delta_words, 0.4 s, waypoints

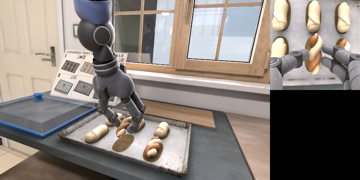R -21 211 438, 24 92 32, 91 -9 -40, 25, tips 0 -24 176, 15 23 178, -15 23 178. Base. Camera 281, 1 24 97, 100 -5 0

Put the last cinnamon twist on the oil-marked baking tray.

R right 2 down 31 away 2 tipnear 12 ccw 1 tipleft 10 close 15t500505498i500496499m500496499 B500500500
